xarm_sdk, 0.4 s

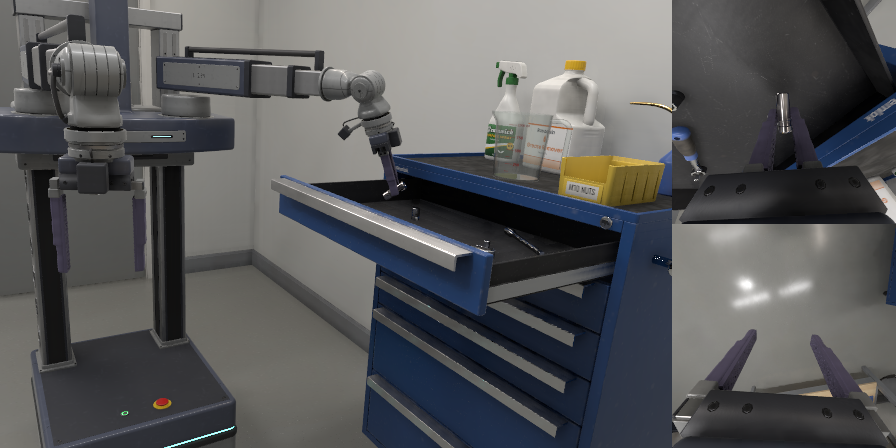R 824 -180 902, 0 0 -100, 33 94 0, 80. L 580 493 918, 10 34 -93, -70 69 18, 19. Camera 1545 -290 1148, -81 53 -25, 53 85 6
right.set_servo_cartesian([823.7, -179.7, 902.3, 180.0, 0.0, 160.8])
right.set_gripper_position(850)
left.set_servo_cartesian([579.7, 493.4, 917.9, 169.2, 18.0, -138.1])
left.set_gripper_position(200)

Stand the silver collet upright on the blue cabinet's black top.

right.set_servo_cartesian([823.7, -179.7, 902.2, 180.0, 0.0, 160.8])
left.set_servo_cartesian([584.2, 519.8, 952.0, 168.0, 35.6, -136.4])
left.set_gripper_position(3)
